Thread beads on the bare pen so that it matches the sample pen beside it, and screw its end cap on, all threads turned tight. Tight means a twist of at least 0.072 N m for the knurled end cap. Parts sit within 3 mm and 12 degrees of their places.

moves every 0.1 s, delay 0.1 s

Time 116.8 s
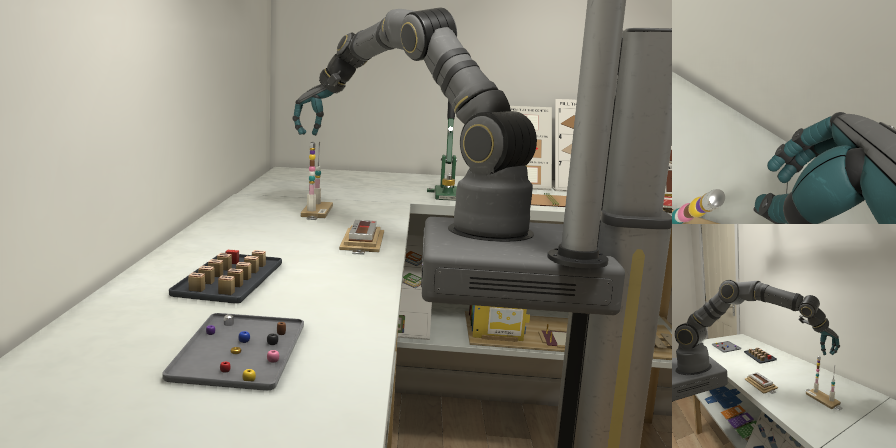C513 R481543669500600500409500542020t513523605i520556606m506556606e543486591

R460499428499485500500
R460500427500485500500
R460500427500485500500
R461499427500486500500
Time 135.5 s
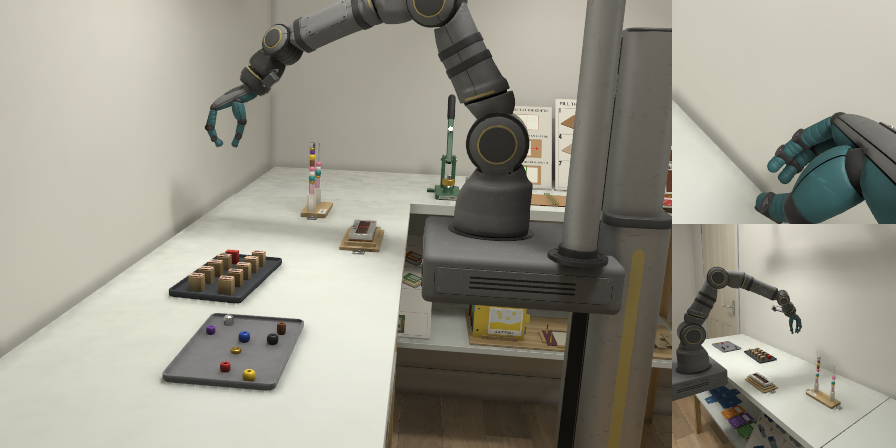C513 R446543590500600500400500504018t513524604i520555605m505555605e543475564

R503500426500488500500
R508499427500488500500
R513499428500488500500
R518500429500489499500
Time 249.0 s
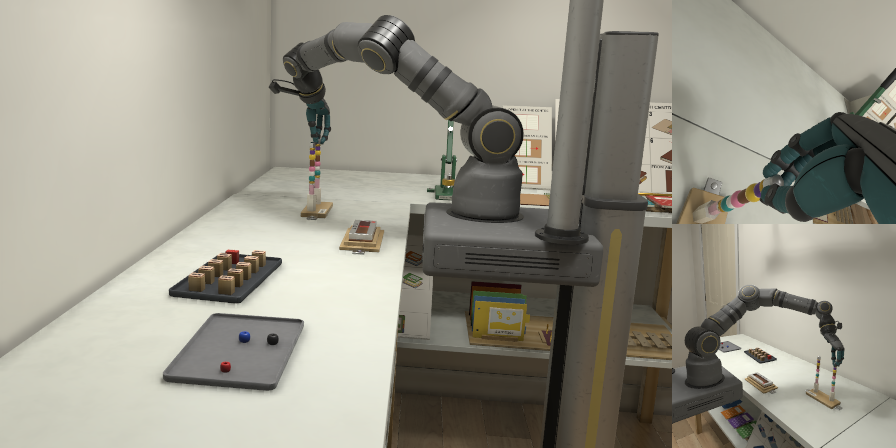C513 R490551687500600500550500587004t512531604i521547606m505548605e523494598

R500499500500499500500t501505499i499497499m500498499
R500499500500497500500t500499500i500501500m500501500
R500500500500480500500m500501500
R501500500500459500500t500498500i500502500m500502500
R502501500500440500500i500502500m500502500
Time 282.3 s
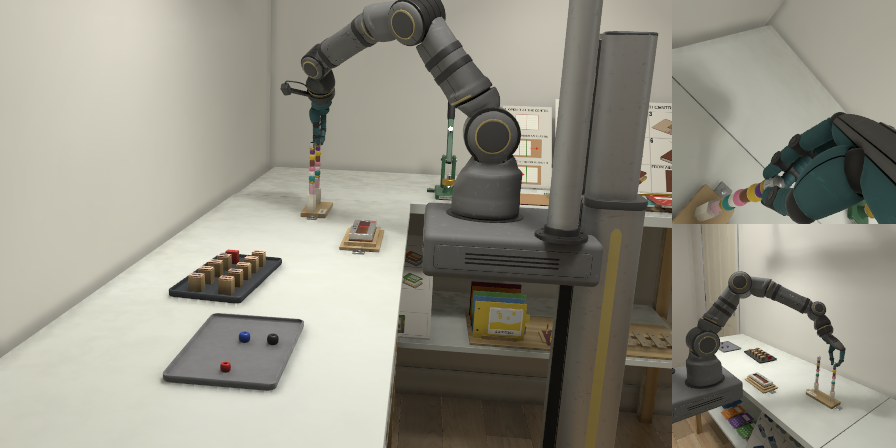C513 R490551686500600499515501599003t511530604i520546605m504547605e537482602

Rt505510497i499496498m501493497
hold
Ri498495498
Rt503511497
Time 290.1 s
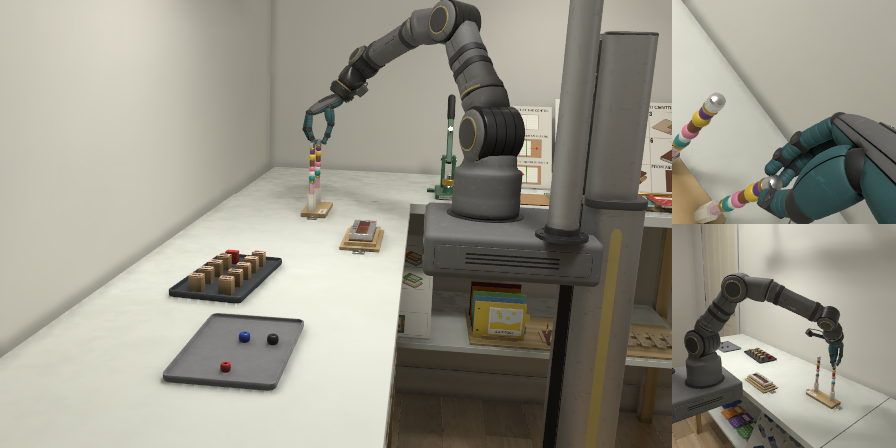C513 R491551686500600500400500496008t513528605i520550606m506550606e560482628

R500500500500537500500t500503499i499498499m500498499
R500500500500553500500t501510497i498497498m499497498
R499500499500561500500t503516494i498495497m499494496
R499500499501562500500t504517494i499494498m499492496
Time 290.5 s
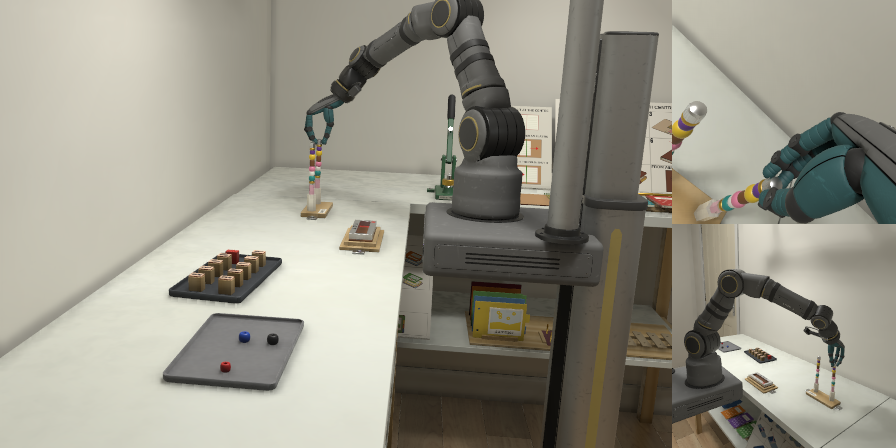C513 R491551686502600499410502544005t511530604i520547605m505549606e559477619

R498499500501560501500t504516494i499493498m500491496
R497499500501559501500
R497499501501560501500i498493497
R498498501502564500500
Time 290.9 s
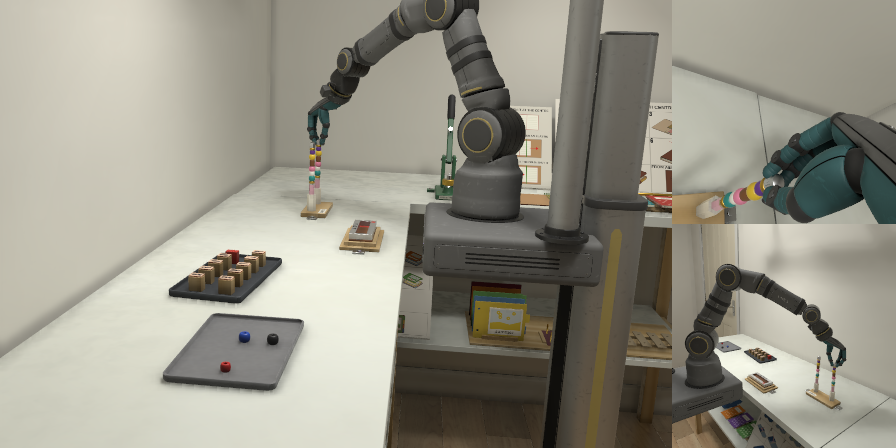C513 R490551686500600498455502589003t510531604i521546605m506549606e551475608

R498498502502567499500
R498497502503552499500t506515495m498490495
R499497501503532499500
hold
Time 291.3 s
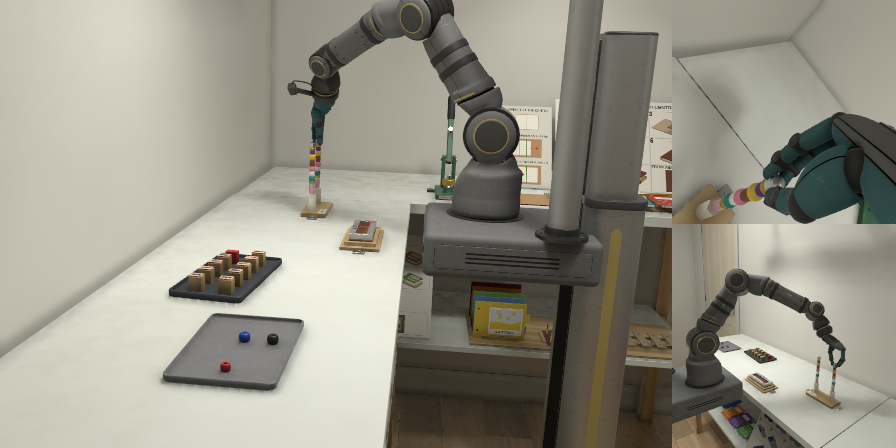C513 R490551687500600499509501600003t509532604i520545604m505549606e538481603

Rt509514495m500489495
hold
hold
Rt507511496i498496499m499491496
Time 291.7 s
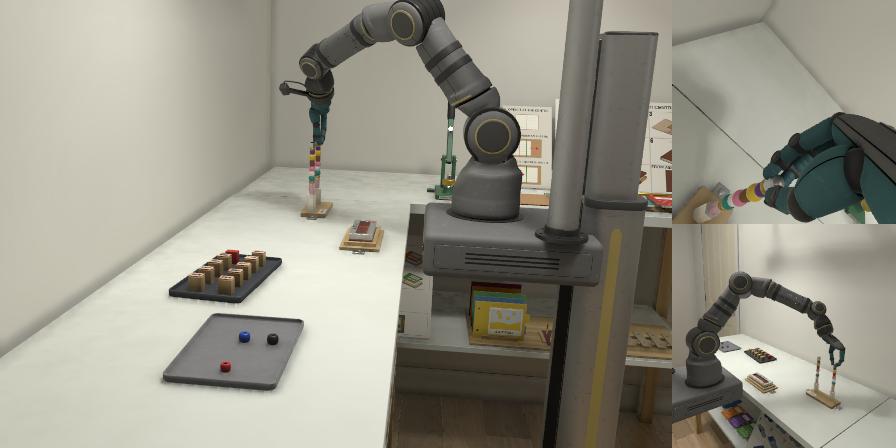C513 R490551686500600500516500599003t509532604i520546605m505549606e537482603

R501499500500496500500t503504499i499498500m499496499
R501499500500480500500t500499500i500500499m499500500
R502499500500461500500t500499500i500501500m500501500
R502500500500447500500t500499500i500502500m500502500
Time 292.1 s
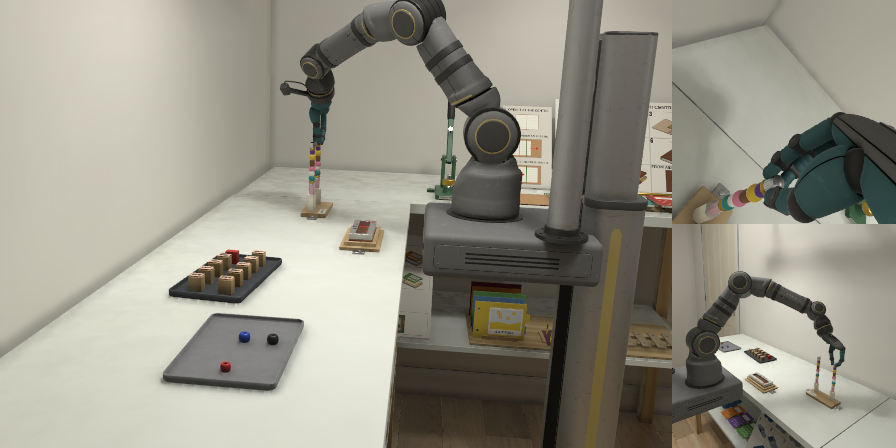C513 R490551687500600500506500600005t508530604i520546605m505550606e541479603

R502500500500440500500t501498500i500503500m500503500
R501499501500439500500t501495500i500505500m500505500
R501498501501439500500t503495500i500507500m501504499
R500497502501439501500i500505500m501502499
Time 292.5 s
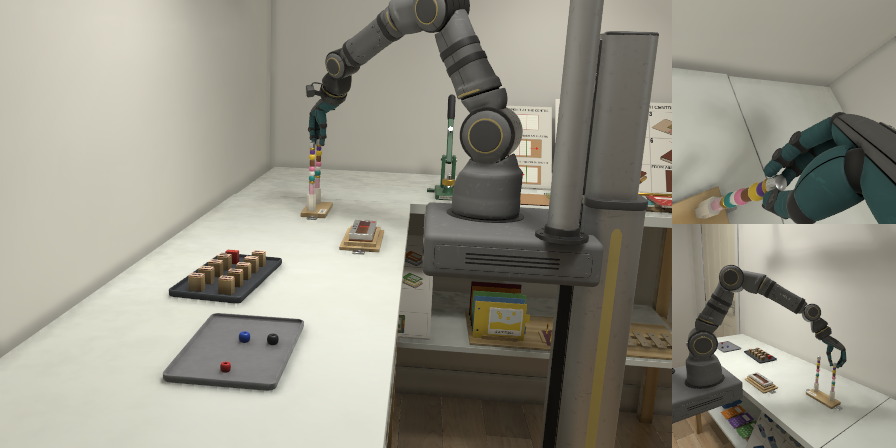C513 R490552686502600498446502584012t509527604i521551605m505554606e554475611

R499497502501437502500t503498500
R498497502500435503500
R498497502500435503500
R499497501500448503500
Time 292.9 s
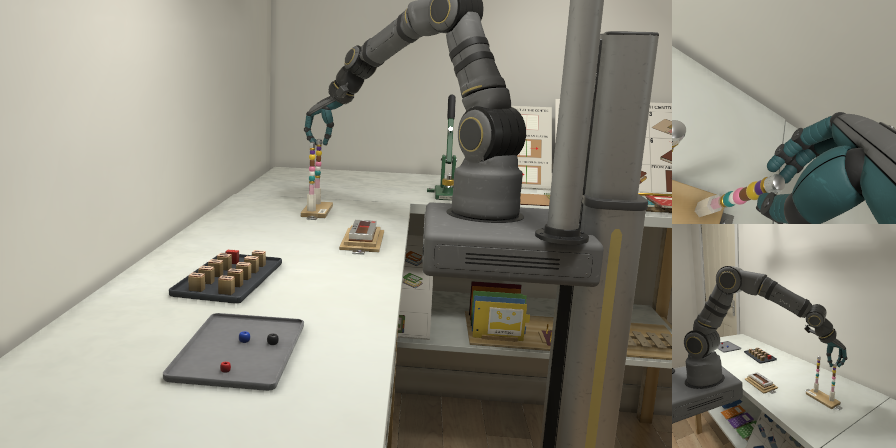C513 R490551687502600500403502523017t512524604i520555605m506555605e559479624

R500498501500467503500
R500499500
hold
hold
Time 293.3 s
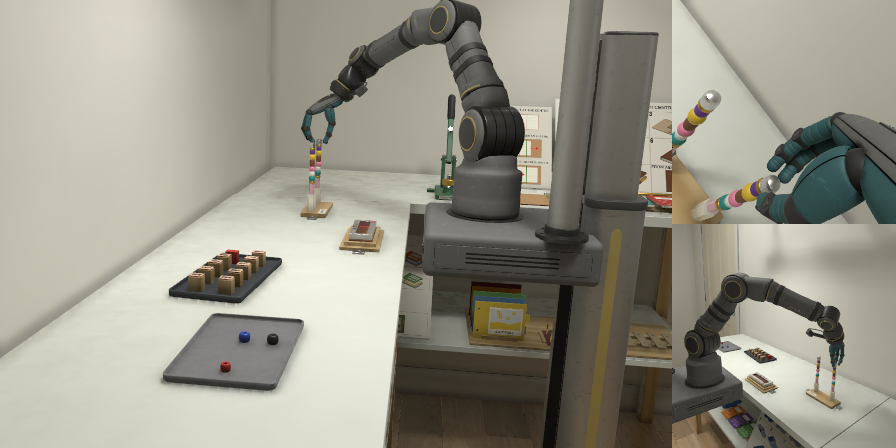C513 R490551687500600500400500495017t512524604i521555605m506555605e560483630

hold
R501500500m500499500
R501501499499501499500t500504500i499496500m500495500
hold
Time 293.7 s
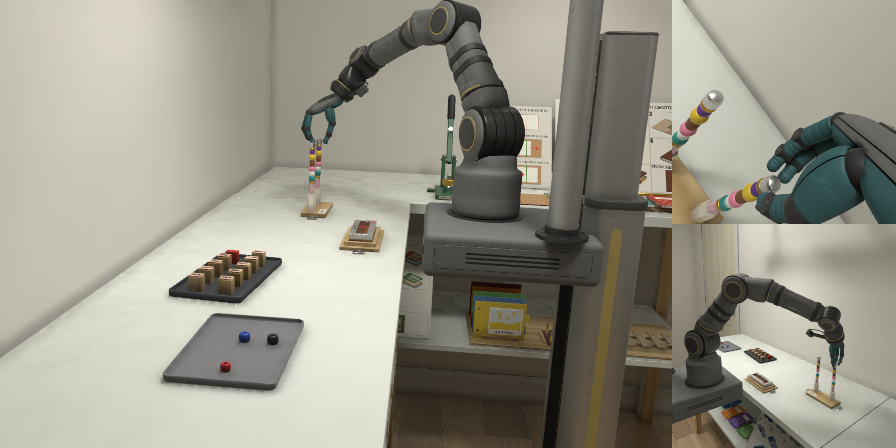C513 R491551687500600500400500494014t513526604i520553605m506553605e560483630

R500500499499503499500m500495500
R500500499500509500500t500503501i500496501m500495500
R500500498500518500500t500503501m500495500
R499500498500536500500t500498500i500495500m500500499
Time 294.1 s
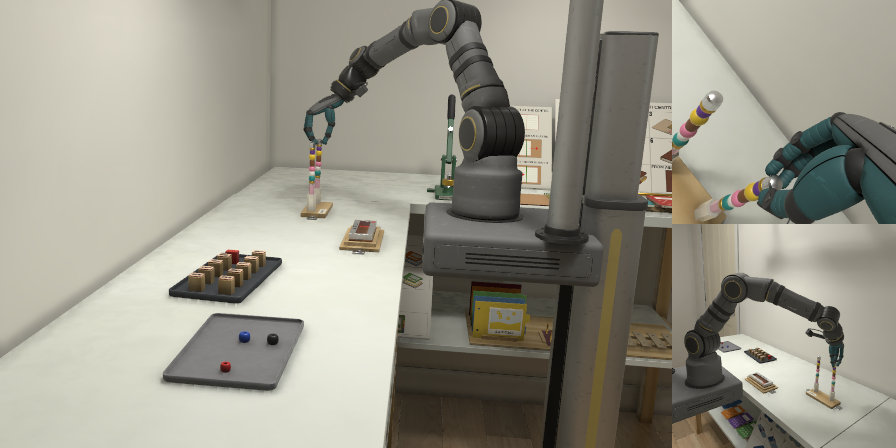C513 R491551687500600500400500503008t512528605i520550606m506549606e560481628

R499500498500553499500i500493499m500501499
R499500499500561499500t501507498i500497499m500496498
R499499499501562500500t501513497i499496498m499493498
R499499499501560501500t502519495i498494497m499490497
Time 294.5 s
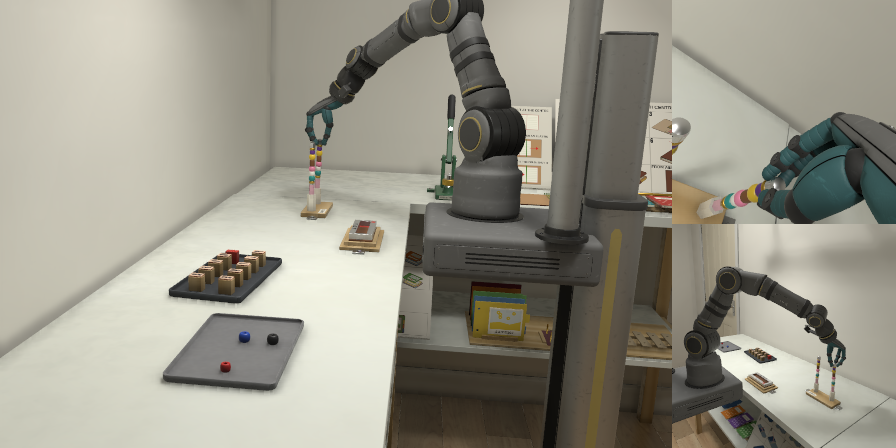C513 R491551686502600498418503558005t512529604i520545605m506549605e557476616

R498498500502559501500t502517494i498493497m499489496
R497498501502560501500m499488495
R498498502502565500500i499496498m499486493
R499497502502567499500m499486494
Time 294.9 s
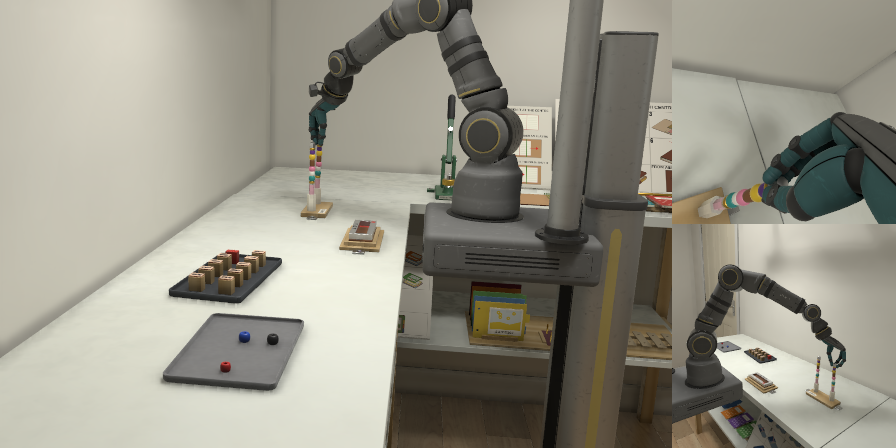C513 R490552686500600497470503595002t510532604i519542604m505551607e548476607

R498497501503553499500t505514495i500499500m500485493
R499497501503532499500m499486493
R500497500t505512496i500501501m499487494
Rt502510497i500503501
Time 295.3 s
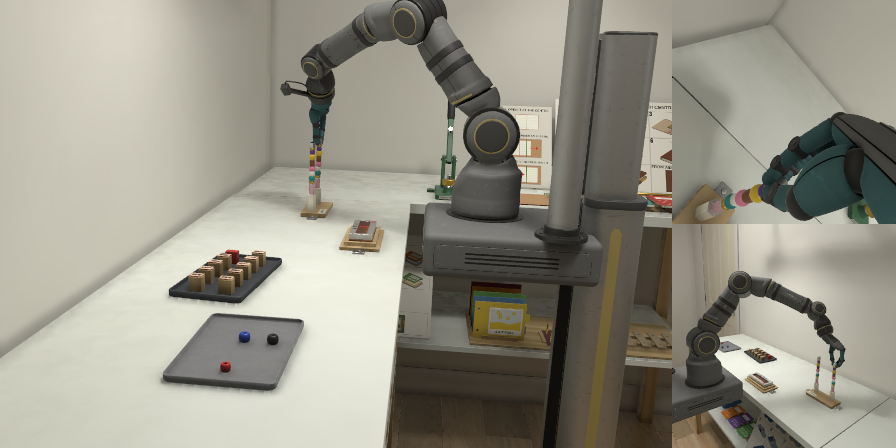C513 R490551686500600499515501599001t512532604i519541603m505551607e538481603

Rt502511496m499484492
Rt502513495i500501500
Rt502511496i500499499m498486493
Rt501504499i500499500m499495498
R500498501500497500500t500499500i500501500m501500500
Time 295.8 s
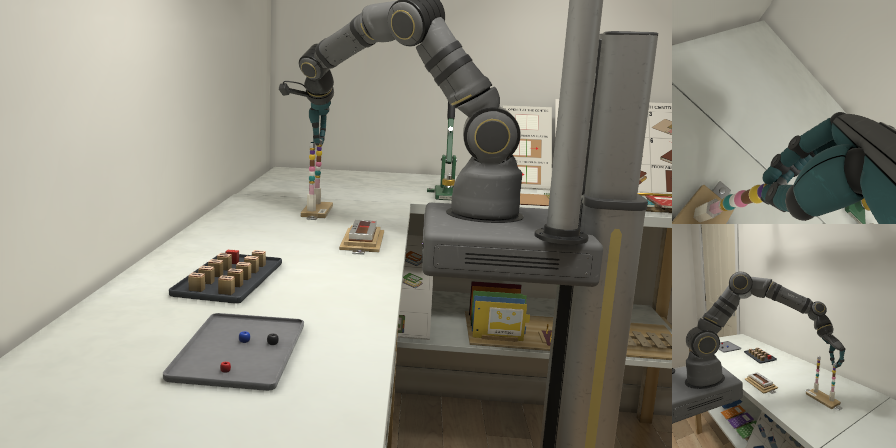C513 R490551686500600500517500599002t512532604i519542604m506551607e538481603

R500499501500480500500t500499500m501501500
R500500501500460500500t500498500i500503500m501502500
R501500501500445500500t500498500i500503501m500502500
R501500500500439500500t500495500i500508501m500505499
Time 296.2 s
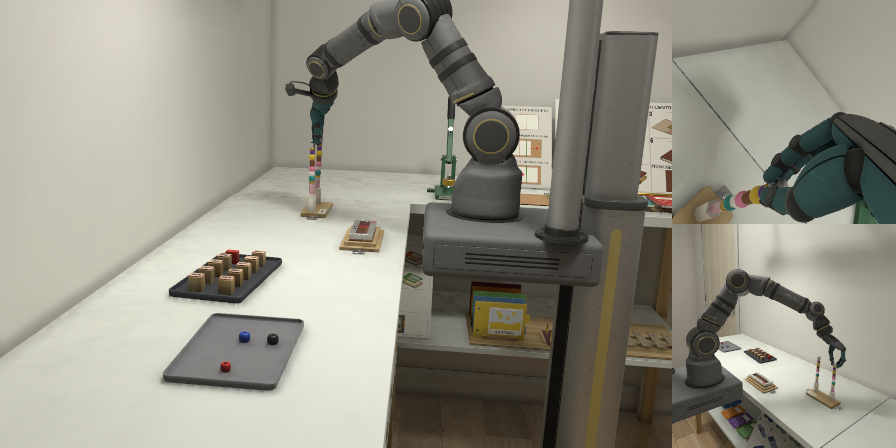C513 R490551686501600498476502597008t512529604i519545604m507554607e544478605

R501498501501438501500t501494500i500510501m499503499
R501497501501439501500i501508501m499501499
R501496502501439501500t501498500m499499499
R500497502501436502500m499498499
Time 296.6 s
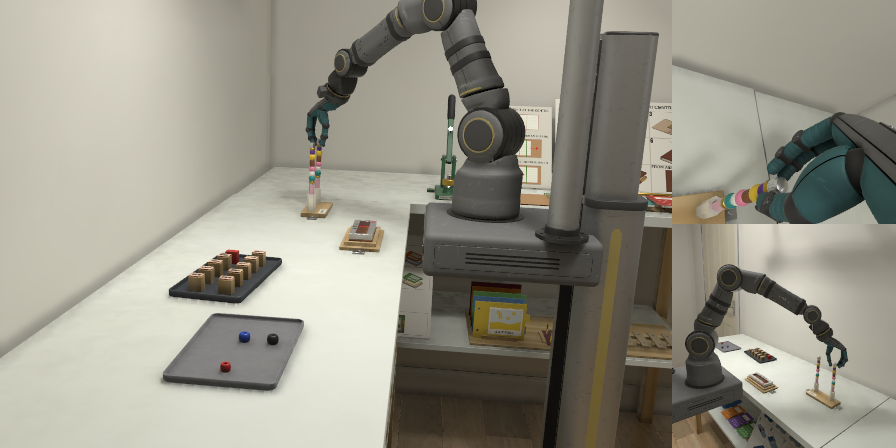C513 R490552686503600499427503568018t513524604i520554605m506556606e556475614

R498497502500442503500
R498496502500460504500
hold
hold
